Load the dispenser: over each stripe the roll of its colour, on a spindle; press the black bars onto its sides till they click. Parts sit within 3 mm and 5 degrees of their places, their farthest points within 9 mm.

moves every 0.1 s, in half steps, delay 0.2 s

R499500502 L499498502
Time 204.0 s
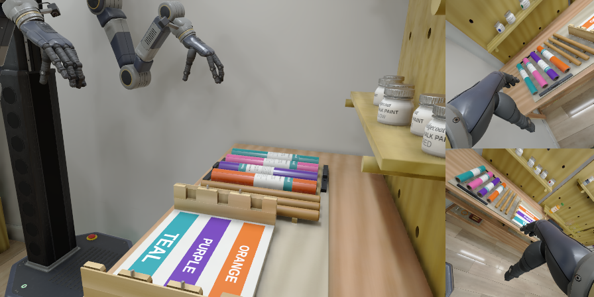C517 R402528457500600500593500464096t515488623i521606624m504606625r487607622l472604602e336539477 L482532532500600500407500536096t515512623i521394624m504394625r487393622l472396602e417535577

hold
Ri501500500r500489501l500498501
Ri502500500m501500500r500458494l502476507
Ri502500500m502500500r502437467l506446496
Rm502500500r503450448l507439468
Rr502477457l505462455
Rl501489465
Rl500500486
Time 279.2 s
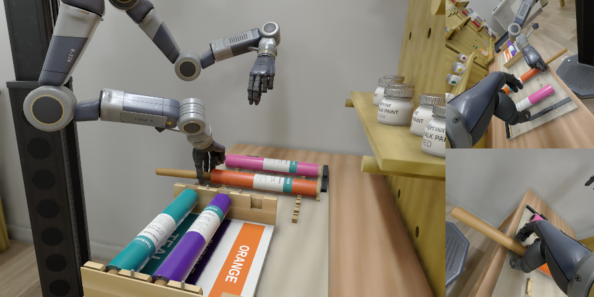C517 R488595478503600507530492595049t515515624i524579625m507579625r490541564l478539558e409538427 L527547522499600497529504596055t515488624i524419625m506419625r490459566l479461559e469523554

R419490525497500503500e448474481
R408492529
R406494529
R403494529
R404496528
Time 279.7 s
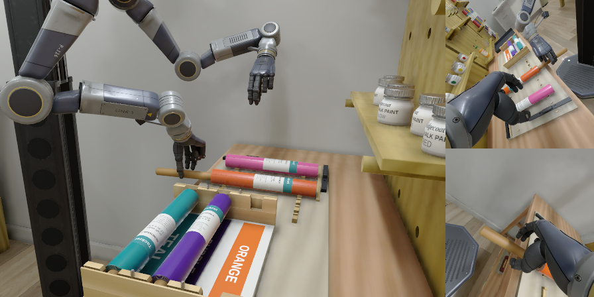C517 R469593484501600504530496595049t515515624i524579625m507579625r490540566l479539559e394530421 L527547522499600497529504596055t515488624i524419625m506419625r490459566l479461559e469523554

R412500521
R421504511
R435512489
R454520470
R489516470
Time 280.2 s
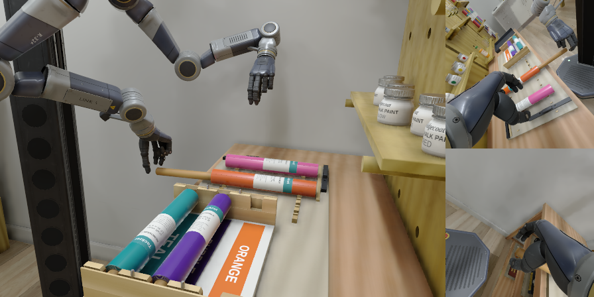C517 R447593490502600504530496595049t515515624i524579625m507579625r490540566l479539559e383520416 L527547522499600497529504596055t515488624i524419625m506419625r490459566l479461559e469523554

R524508476
R550502480
R564500479
R576498477e536540513
R583498475
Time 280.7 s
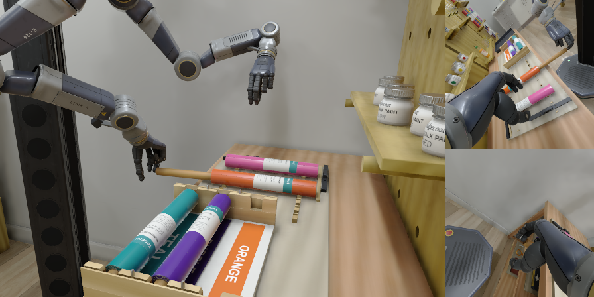C517 R449596482501600504530495595049t515515624i524579625m507579625r490540566l479539559e387521410 L527547522499600497529504596055t515488624i524419625m506419625r490459566l479461559e469523554

R585498473
R585496473
R581496475
R572498478
R551498484
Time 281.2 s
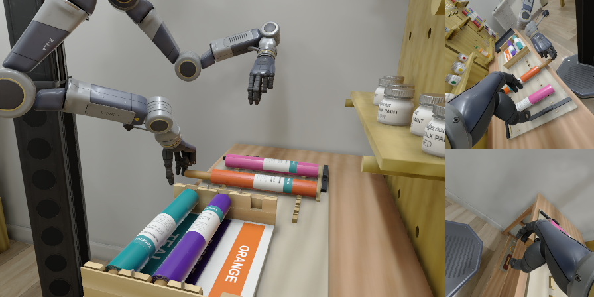C517 R472595475501600504530495595049t515515624i524579625m507579625r490540566l479539559e399532417 L527547522499600497529504596055t515488624i524419625m506419625r490459566l479461559e469523554

R532498488
R521500492498500499500
R514500496
R507500498
R501496498
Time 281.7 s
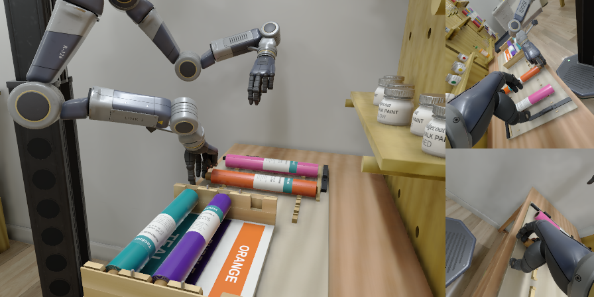C517 R484595471501600504529496595049t515515624i524579625m507579625r490540566l479539559e406536421 L527547522499600497529504596055t515488624i524419625m506419625r490459566l479461559e469523554

R496484499
R494470500
R496448502
R504432501
R532446496503500500500
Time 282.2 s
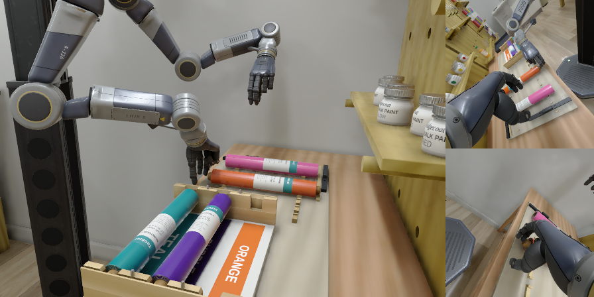C517 R484590471501600504530496595049t515515624i524579625m507579625r490540566l479539559e405536421 L527547522499600497529504596055t515488624i524419625m506419625r490459566l479461559e469523554

R563470492
R584488489503500500500
R593496488504500498500
R596500488504500498500
R594500487504500498500
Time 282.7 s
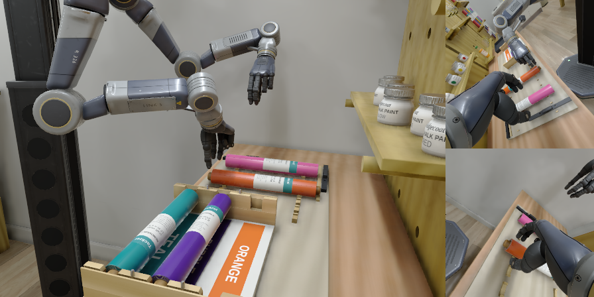C517 R499581469502600506530493595049t515515624i524579625m507579625r490540566l479539559e422542432 L527547522499600497529504596055t515488624i524419625m506419625r490459566l479461559e469523554

R591500487503500497500
R584498489503500497500
R565498490
R539500495501500498500
R515500498
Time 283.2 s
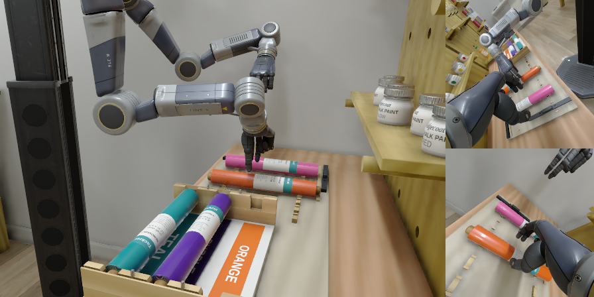C517 R525581466503599510529489595049t515515624i524579625m507579625r490540566l479539559e445542443 L527547522499600497529504596055t515488624i524419625m506419625r490459566l479461559e469523554

R501498498
hold
hold
hold
hold
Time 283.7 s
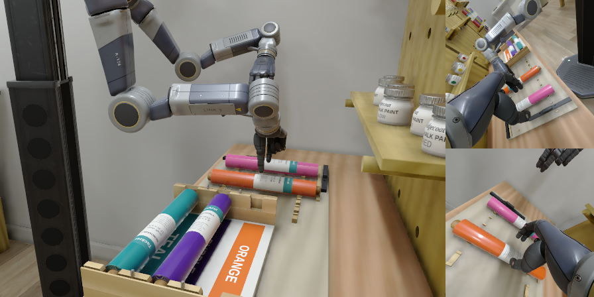C517 R528581465503599511529489595049t515515624i524579625m507579625r490540566l479539559e448541443 L527547522499600497529504596055t515488624i524419625m506419625r490459566l479461559e469523554

hold
R499516502
R500534503
R499546502
R499550502
R499544502
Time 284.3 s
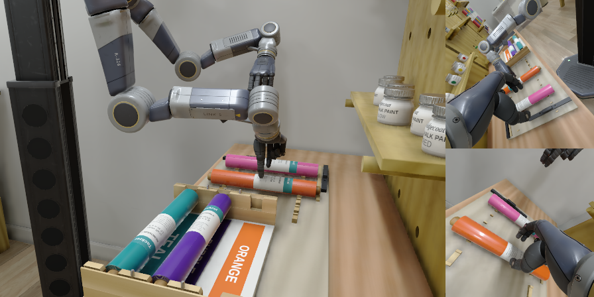C517 R529586466503599510529489595049t515515624i524579625m507579625r490540566l479539559e447541443 L527547522499600497529504596055t515488624i524419625m506419625r490459566l479461559e469523554

R498528499
R498512499
hold
R497500500
hold
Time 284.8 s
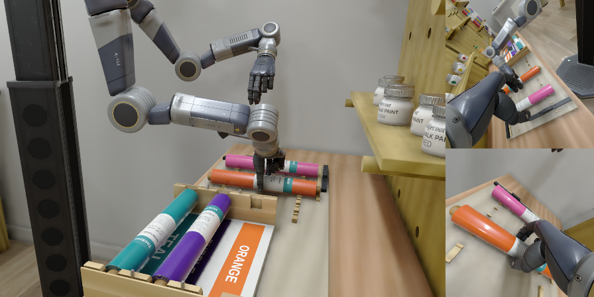C517 R529595466503599511529489595049t515515624i524579625m507579625r490540566l479539559e447541443 L527547522499600497529504596055t515488624i524419625m506419625r490459566l479461559e469523554

Rt500504500i500496500m500496500
Rt500505500i500495500m500495500
Rt500505500m500495500
Rt500499500i500496500m500495500
Ri499496500m500495500
Rt500505499i499499500m500499499
R498498499499500502500t501514498i499496499m500496498r500501498l500500498
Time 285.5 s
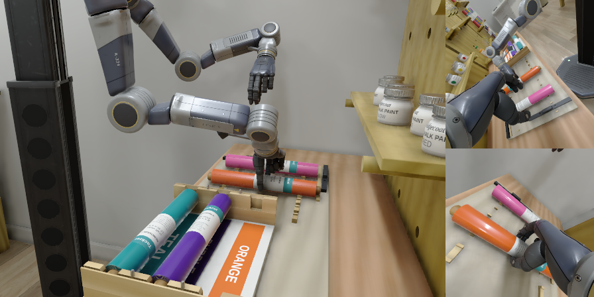C517 R529595466504599511529489595041t515518625i524574625m507574625r490540566l479539559e447542443 L527547522499600497529504596055t515488624i524419625m506419625r490459566l479461559e469523554

Rt502521496i499492498m499493497r500500497
R500496500i499491498m499491497r500500497l501500497
R499480502t501519496i499490498m499489497r500500497
R499460502r500500497l501501498
R497430500t501520496m500490498r500500497l500500498
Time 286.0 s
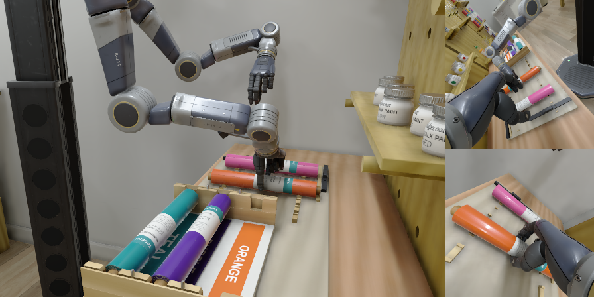C517 R529594466503599510529490595038t515520624i523573625m506573625r490540563l479539557e447541443 L527547522499600497529504596055t515488624i524419625m506419625r490459566l479461559e469523554

R497406497500502500500m500491498r500500497l500500498
R495406485500508500500
R491420468500516500500r500501497l500501498
R487448448500526500500
R483474435500534500500
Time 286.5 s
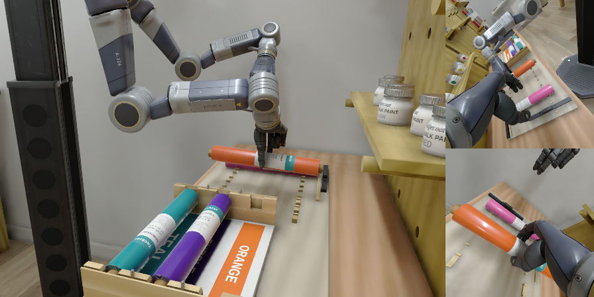C517 R528576465503599510532490594038t515520624i523572625m506572625r490540559l479540554e448541443 L527547522499600497529504596055t515488624i524419625m506419625r490459566l479461559e469523554

R480490429499536502500r500501499l500501498
R481496428499536502500
R481498430500536500500
R481498430500538500500r500501499
R480498429499538502500
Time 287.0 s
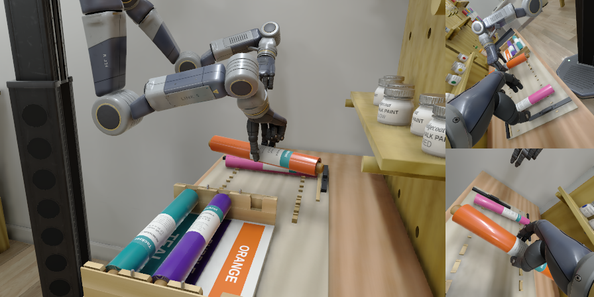C517 R524568445506600508562490578038t515520624i523572625m506572625r490542557l478542551e437543439 L527547522499600497529504596055t515488624i524419625m506419625r490459566l479461559e469523554

R480498429499536502500
R483498429499536502500
R483496429500538500500
R481496430500538500500
R480498429499536502500
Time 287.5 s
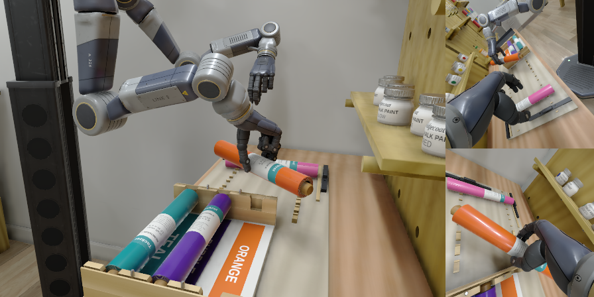C517 R519568425507600505586491551038t515520624i523572625m506572625r490542556l478542551e428543438 L527547522499600497529504596055t515488624i524419625m506419625r490459566l479461559e469523554

R481498428499536502500
R481498430499536502500
R481496430497536500500
R481496430497538500500
R481496430500538500500
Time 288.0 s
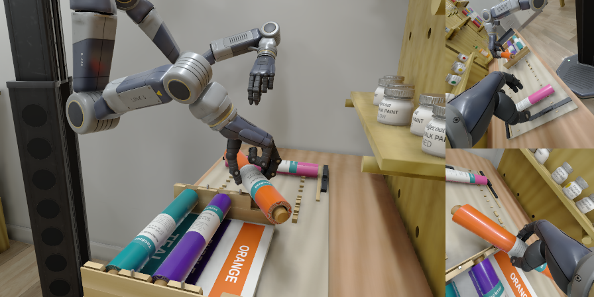C517 R514568405507600502598492517038t515520624i523572625m506572625r490542556l478542551e426543439 L527547522499600497529504596055t515488624i524419625m506419625r490459566l479461559e469523554

R481498430500536500500
R484498436499532502500
R485498444499528502500
R486504453497526500500
R489510461497522500500
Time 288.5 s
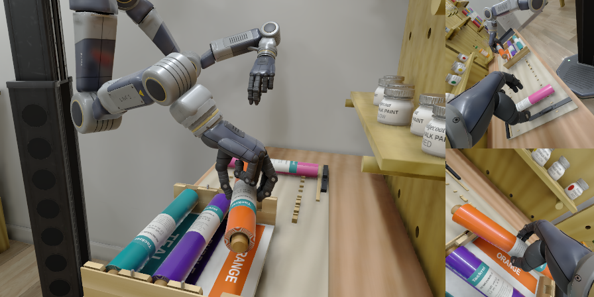C517 R510568386507600499598493484038t515520624i523572625m506572625r490542556l478542551e429543439 L527547522499600497529504596055t515488624i524419625m506419625r490459566l479461559e469523554

R493520478500512500500t500520495r499501500
R497524492500504500500
R497516497
hold
hold
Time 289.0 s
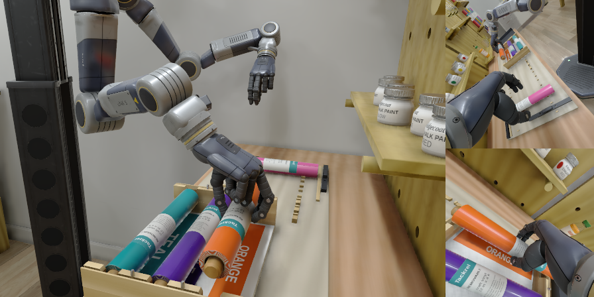C517 R508573378506600498595493471038t514520624i523572625m506573625r490543556l478542551e429543440 L527547522499600497529503596055t515488624i524419625m506419625r490459566l479461559e469523554

hold
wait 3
R497498503
hold
R497496503
hold
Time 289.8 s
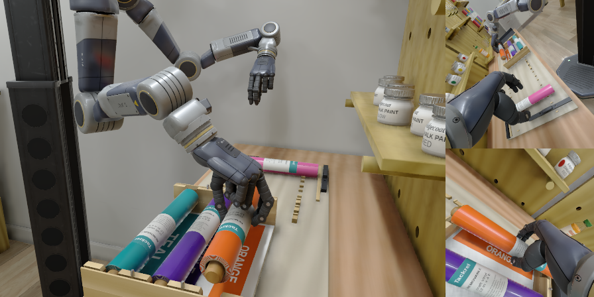C517 R508574378506600498595493471038t514520624i523572625m506573625r490543556l478542551e428543440 L527547522499600497529504596055t515488624i524419625m506419625r490459566l479461559e469523554

hold
R499508502498504499500
R499520504497504500500t502520495m500490497
R499528504497502500500
R499532502
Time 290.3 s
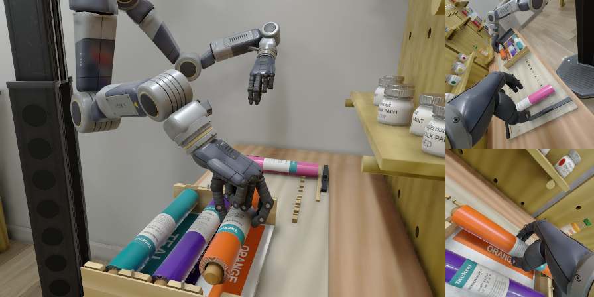C517 R508576379506600497595493469038t514520624i523572625m506573625r490543556l478542551e426543439 L527547522499600497529504596055t515488624i524419625m506419625r490459566l479461559e469523554

R497536500500502500500
R499532502
R499524502
R497518500
R497508500
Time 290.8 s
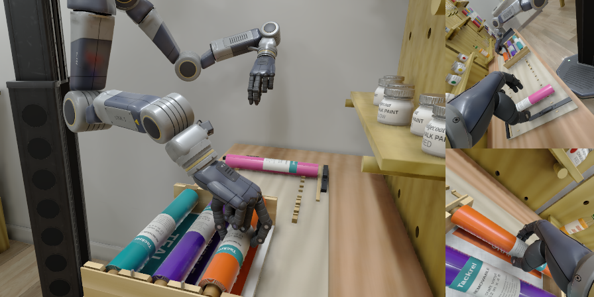C517 R508585379506600496595493468038t514520624i523572625m507573625r490543556l478542551e423542439 L527547522499600497529504596055t515488624i524419625m506419625r490459566l479461559e469523554

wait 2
Rt501510498i500495499m500495498
Rt500501500i500499500m500499500
R499498502t500499500i500502500m500502500
Rt500498500i500503500m500503500
Rt500497500i500504500m500504500
Rt500494500i500506500m500506500r500499502l500499501
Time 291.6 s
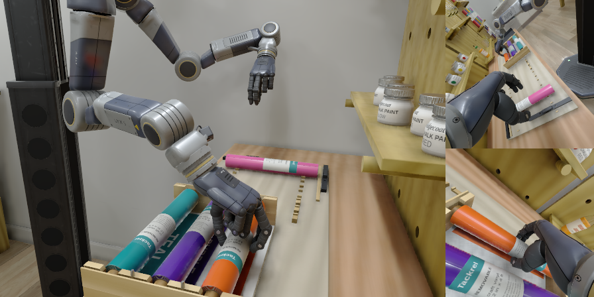C517 R508587379506600496595493468041t514518624i524573625m507574625r490543556l478542551e423542439 L527547522499600497529504596055t515488624i524419625m506419625r490459566l479461559e469523554

R497500500t501496500i500504500r500500504l501497503
Ri500503500r500498506l501498505
Rt501500500r500499503
Rr501497504
R497490500r500498503l500501503
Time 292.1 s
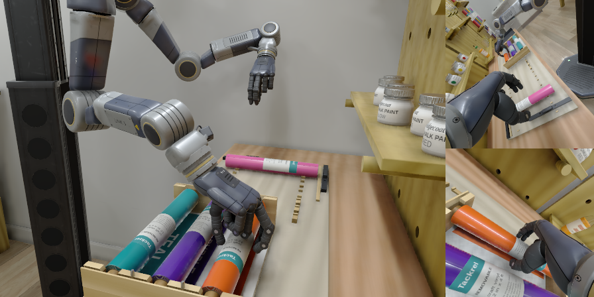C517 R508587379506600496595493468052t514513624i524579625m507580625r490542560l478539554e423542439 L527547522499600497529504596055t515488624i524419625m506419625r490459566l479461559e469523554

R497474500r500499503
R500450503r500500502l500500502
R503426505500498500500l500500501
R510424519500490500500r500501501
R524440542499482502500l501500501
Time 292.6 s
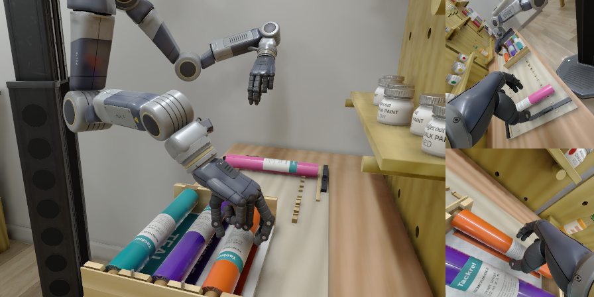C517 R508579379506600496595493468052t515513624i524580625m507581625r490540565l478540558e425543439 L527547522499600497529504596055t515488624i524419625m506419625r490459566l479461559e469523554

R538462566497474500500
R546480581497468500500
R551488587497464500500l500499501
R553490589498464499500
R553492589498464499500
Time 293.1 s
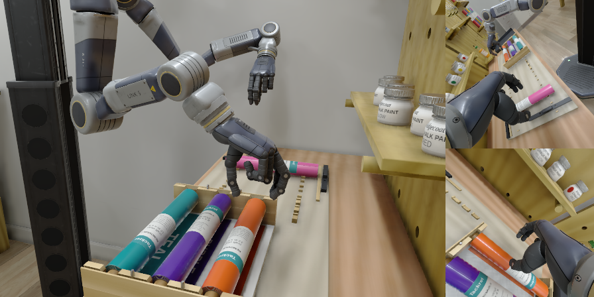C517 R516567392506600495599493487052t515513624i524580625m507581625r490540566l479540559e428543439 L527547522499600497529504596055t515488624i524419625m506419625r490459566l479461559e469523554

R553492589497464500500
R551492590497464500500
R551492590498464499500e548496515
R551492587498464499500
R553490589497464500500
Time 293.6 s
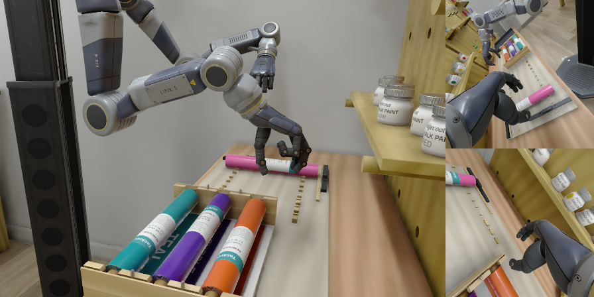C517 R532565417508600495597493522052t515513624i524580625m507581625r490540566l479539560e437543439 L527547522499600497529504596055t515488624i524419625m506419625r490459566l479461559e469523554

R551490587497464500500
R550492589498464499500
R551490587497464497500
R551490587497464497500
R551490587498464499500
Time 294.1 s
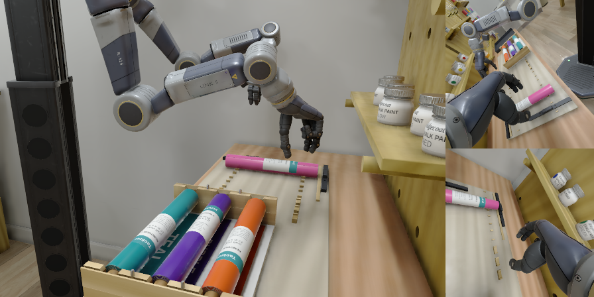C517 R547563442510599496583494555052t515513624i524580625m507581625r490540566l479539560e452540444 L527547522499600497529504596055t515488624i524419625m506419625r490459566l479461559e469523554

R553490589497464500500
R553490589497464500500
R551490587498464499500
R551490585498464499500
R549492583498466499500
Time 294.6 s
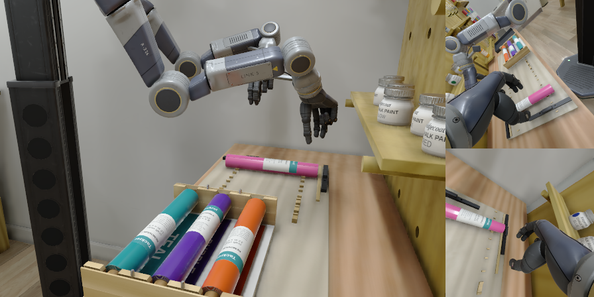C517 R564561470511599496556497583052t515513624i524580625m507581625r490540566l479539560e474529451 L527547522499600497529504596055t515488624i524419625m506419625r490459566l479461559e469523554

R540492570498472499500
R527494548498480499500
R514496526501488498500
R503496508
hold
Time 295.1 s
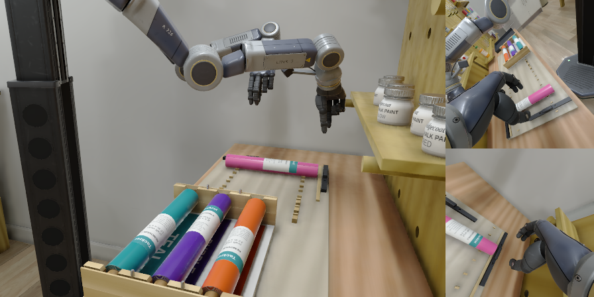C517 R575559488512599497532499595052t515513624i524580625m507581625r490540566l479539560e489515454 L527547523499600497529504596055t515488624i524419625m506419625r490459566l479461559e469523554

hold
hold
hold
hold
R498500499
hold
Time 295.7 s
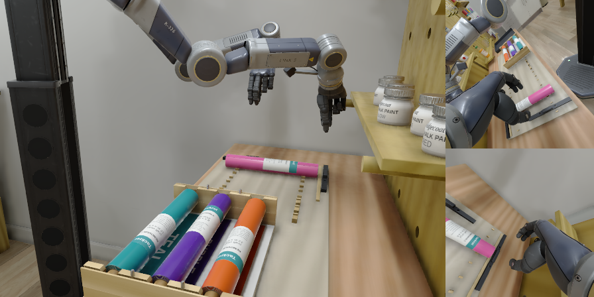C517 R576559489512599498531498595052t515513624i524580625m507581625r490540566l479539560e489515454 L527547522499600497529504596055t515488624i524419625m506419625r490459566l479461559e469523554

hold
hold
R497502497 L497504500
R496514499e503510505 L497514500e503512505
R497530500e503528505 L497530500e505528504
R497542500e504538501 L500542500e504538501
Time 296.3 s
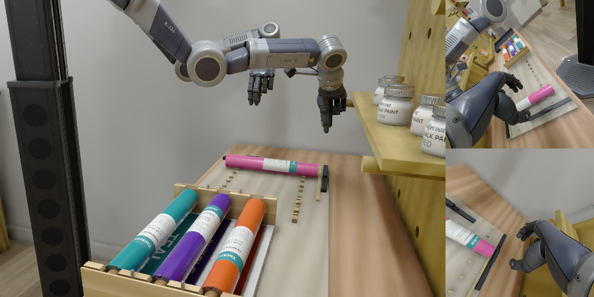C517 R576560488512599498532498595052t515513624i524580625m507581625r490540566l479539560e489515454 L527548523499600497529504596055t515488624i524419625m506419625r490459566l479461559e469523554

R498550499e503538500 L498552499e501540498
R498546499e503536500 L498546499e500538500
R497538500e503536500 L497538500e503536500
R497534500e504536498 L497534500e503536500
R497536500e504536498 L497538497e503538500
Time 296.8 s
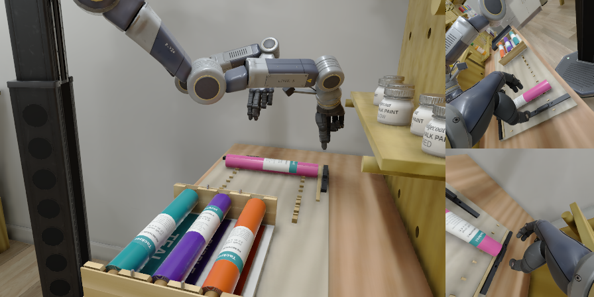C517 R576573488512599498532498595052t515513624i524580625m507581625r490540566l479539560e489526455 L528560523499600497529504596055t515488624i524419625m506419625r490459566l479461559e469534554

R498536499e503536500 L498536499e504536501
R498526499e504534501 L498526499e507534501
R498510499e504520501 L497512500e506520500
hold
hold
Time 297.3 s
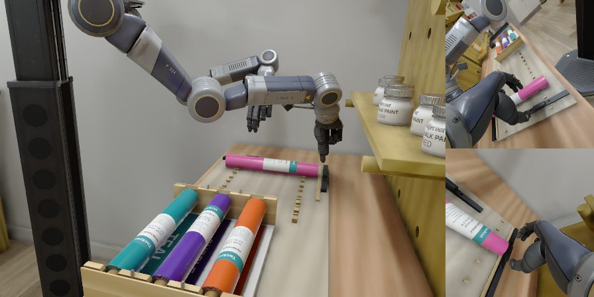C517 R576582488512599498532498595052t515513624i524580625m507581625r490540566l479539560e489538455 L528569523499600497529504596055t515488624i524419625m506419625r490459566l479461559e469546554

hold
L498500499
R498502499
R504512498
R510528495
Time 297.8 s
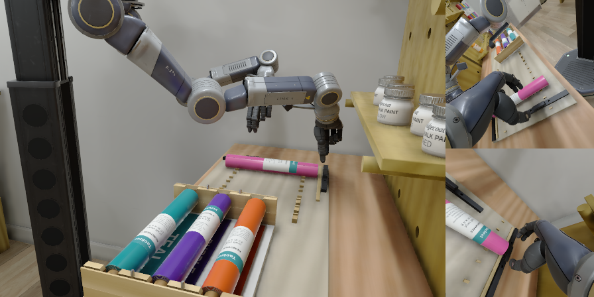C517 R576582488512599498532498595052t515513624i524580625m507581625r490540566l479539560e489538455 L527569522499600497529504596055t515488624i524419625m506419625r490459566l479461559e469545554

R510540495
R507548495
R503542497
R498530499
R496514499
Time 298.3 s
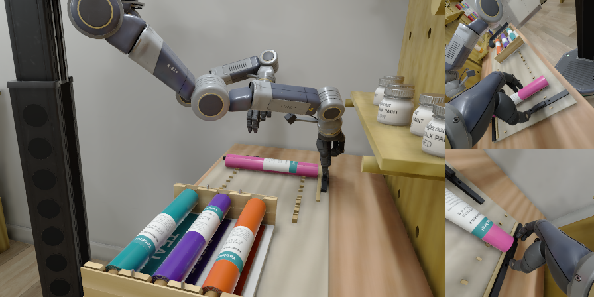C517 R579593488512599498531498595052t515513624i524580625m507581625r490540566l479539560e492535453 L528569522499600497529504596055t515488624i524419625m506419625r490459566l479461559e469545554

hold
R497498500
hold
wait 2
R498498499t500505500i500495500m500495500 L497512500t500492500i500508500m500507500
L496528499t500488500i500512500m500511500
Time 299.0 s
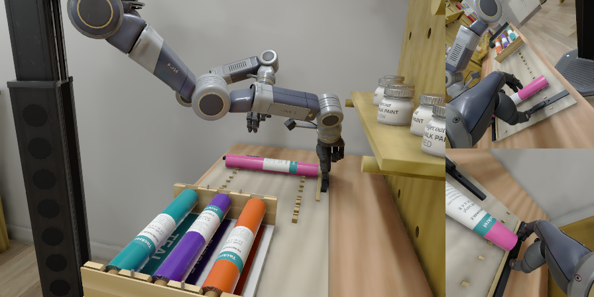C517 R579595488512599498532498595052t515513624i524580625m507581625r490540566l479539560e492535453 L527569522499600497529504596055t515488624i524419625m506419625r490459566l479461559e469545554

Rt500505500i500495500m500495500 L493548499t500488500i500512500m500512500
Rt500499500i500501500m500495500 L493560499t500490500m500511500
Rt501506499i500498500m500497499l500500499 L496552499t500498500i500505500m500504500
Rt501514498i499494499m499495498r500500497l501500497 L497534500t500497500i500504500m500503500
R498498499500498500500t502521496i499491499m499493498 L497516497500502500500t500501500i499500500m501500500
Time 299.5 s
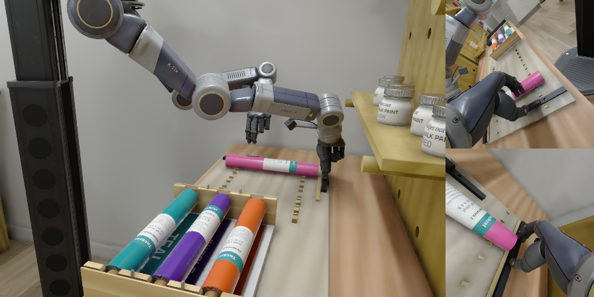C517 R579595488512599498532498595046t515515625i524577625m507575626r490540566l479539560e492535453 L526581522499600497529504596027t515474624i524432625m506433625r490459566l479461559e466548554

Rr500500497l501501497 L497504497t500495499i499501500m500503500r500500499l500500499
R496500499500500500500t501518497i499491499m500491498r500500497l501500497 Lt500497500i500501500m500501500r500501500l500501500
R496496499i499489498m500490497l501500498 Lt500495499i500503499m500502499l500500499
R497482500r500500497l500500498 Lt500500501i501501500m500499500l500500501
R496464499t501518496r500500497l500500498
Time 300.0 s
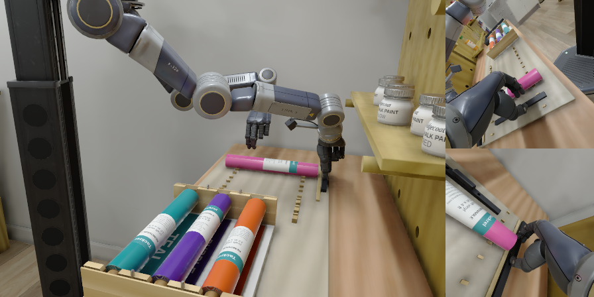C517 R579595487512599498531498595042t515519624i524576625m506575625r490540562l479539555e492534453 L526584522499600497530504595021t515471624i523435625m506436625r490460565l479461559e465549553

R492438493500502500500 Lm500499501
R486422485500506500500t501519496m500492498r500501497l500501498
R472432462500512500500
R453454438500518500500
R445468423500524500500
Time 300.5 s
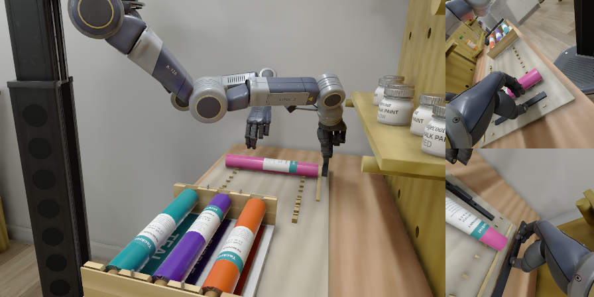C517 R577580485512599497534498594042t515518624i524575625m506574625r490541558l479540552e490537454 L526584522499600497530504595021t515471625i524436625m506435625r490460566l478461560e465549553

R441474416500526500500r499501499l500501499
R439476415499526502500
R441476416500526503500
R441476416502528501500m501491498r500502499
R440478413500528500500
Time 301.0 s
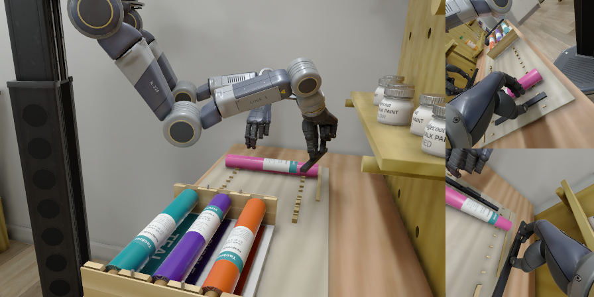C517 R560571461512599495557498582042t514518624i524575625m506574625r490542556l478541551e473553448 L526584522499600497530504595021t515471625i524436625m506435625r490460566l478461560e465549553

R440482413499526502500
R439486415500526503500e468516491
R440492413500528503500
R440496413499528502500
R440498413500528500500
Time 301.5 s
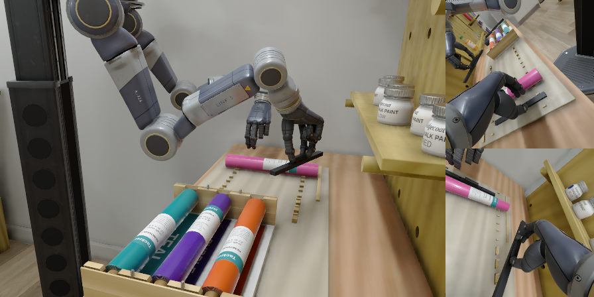C517 R545567440510599492574498567042t514518624i524575625m507575625r490543556l478541551e464558445 L526584522499600497530504595021t515471625i524436625m506435625r490460566l478461560e465549553

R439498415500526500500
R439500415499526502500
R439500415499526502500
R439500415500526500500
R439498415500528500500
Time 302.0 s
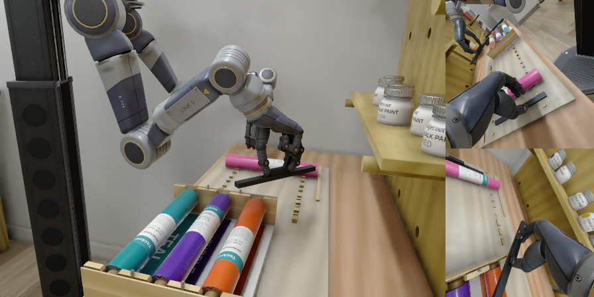C517 R528567416507599490589498545042t514518624i524575625m507575625r490543556l478541551e454562441 L526584522499600497530504595021t515471625i524436625m506435625r490460566l478461560e465549553

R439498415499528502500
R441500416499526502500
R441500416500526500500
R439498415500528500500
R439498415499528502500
